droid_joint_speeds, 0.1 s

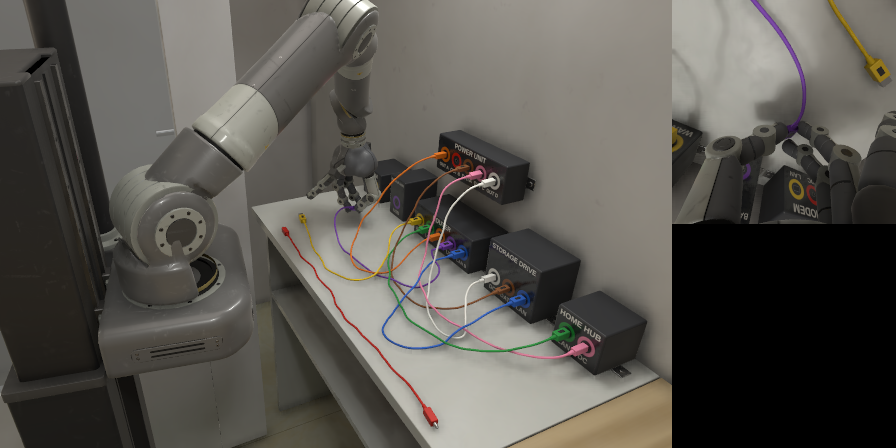R joints -22 50 39 90 -57 55 -67, 485 475 46, 9 8 -99, -64 77 0, 11, tips 0 -7 169, 30 125 157, 0 27 181, -30 9 177. Torso joints 704. Camera 123 -699 648, 22 85 -47, 97 -25 0

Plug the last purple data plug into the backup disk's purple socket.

[0.00, -0.01, 0.01, 0.00, 0.00, 0.01, -0.01, 1.00, 0.000, 0.000, 0.000, 0.000, 0.000, 0.000, 0.000, 0.000, 0.000, 0.000, 0.000, 0.000, 0.000]
